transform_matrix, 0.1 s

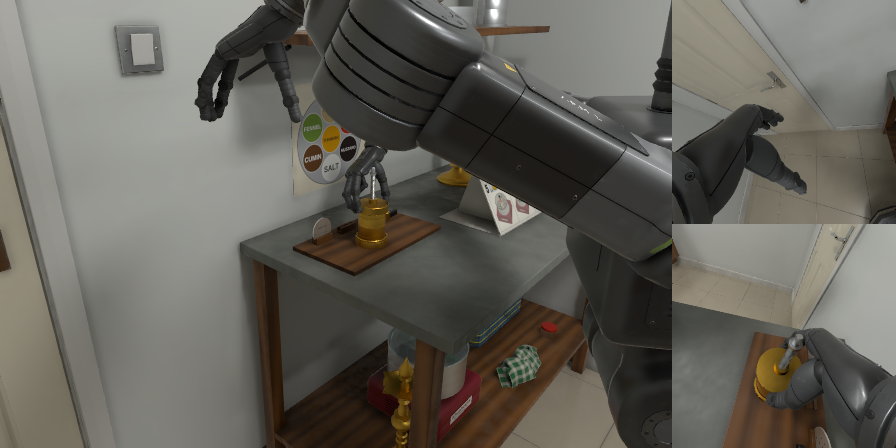R 449 -443 114, -27 23 -93, 68 74 -1, 71, tips 14 4 124, 24 90 126, 7 90 125, -10 43 56, -22 42 51. L 531 31 410, 0 0 -100, -100 0 0, 96, tips 15 12 123, 21 -106 124, 4 -106 125, -13 -107 122, -28 -104 102. Base. Camera 251 674 530, 23 -89 -38, -97 -25 0
right matrix: -0.686 0.676 -0.270 0.449 0.635 0.737 0.232 -0.443 0.355 -0.012 -0.935 0.114; gripper: 0.071; thumb: 0.014 0.004 0.124; index: 0.024 0.090 0.126; middle: 0.007 0.090 0.125; ring: -0.010 0.043 0.056; little: -0.022 0.042 0.051
left matrix: 0.002 -1.000 -0.001 0.531 -1.000 -0.002 0.001 0.031 -0.001 0.001 -1.000 0.410; gripper: 0.096; thumb: 0.015 0.012 0.123; index: 0.021 -0.106 0.124; middle: 0.004 -0.106 0.125; ring: -0.013 -0.107 0.122; little: -0.028 -0.104 0.102
base: 0.000 0.000 0.000

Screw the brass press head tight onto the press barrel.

right matrix: -0.370 0.917 -0.148 0.447 0.856 0.399 0.329 -0.442 0.360 -0.005 -0.933 0.111; gripper: 0.056; thumb: 0.015 0.025 0.123; index: 0.023 0.083 0.126; middle: 0.007 0.081 0.124; ring: -0.010 0.043 0.055
left matrix: 0.002 -1.000 -0.002 0.531 -1.000 -0.002 0.001 0.031 -0.001 0.002 -1.000 0.410
